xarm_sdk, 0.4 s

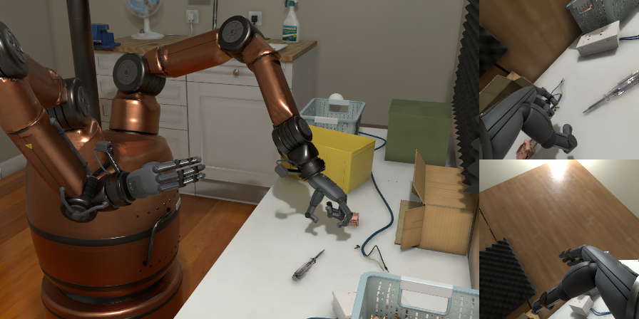R 388 -278 257, 69 71 16, 65 -70 31, 81, tips 13 -10 103, 18 89 104, 3 90 105, -11 90 102. L 611 -50 53, -2 -17 -98, -99 11 0, 27, tips 13 -12 90, 13 -66 92, 5 -36 62, -8 -34 55. Camera 764 -1053 585, -32 88 -35, 94 34 0
right.set_servo_cartesian([388.5, -278.1, 257.4, 63.2, -69.4, 161.3])
right.set_gripper_position(850)
right.move_thumb(12.5, -10.3, 103.3)
right.move_index(17.8, 89.0, 104.3)
right.move_middle(3.3, 89.6, 105.3)
right.move_ring(-10.6, 89.9, 102.2)
left.set_servo_cartesian([610.5, -49.7, 53.2, -179.9, -10.0, -96.4])
left.set_gripper_position(284)
left.move_thumb(13.3, -11.8, 90.4)
left.move_index(13.3, -66.3, 91.7)
left.move_middle(5.2, -36.4, 62.1)
left.move_ring(-8.2, -33.7, 55.2)

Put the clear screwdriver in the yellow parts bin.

right.set_servo_cartesian([388.4, -278.4, 257.4, 63.2, -69.4, 161.3])
left.set_servo_cartesian([591.0, -123.4, 47.0, -179.6, -22.4, -103.5])
left.move_thumb(12.7, -12.4, 90.7)
left.move_index(13.3, -66.3, 91.8)
left.move_middle(5.2, -36.4, 62.2)
left.move_ring(-8.2, -34.1, 55.0)
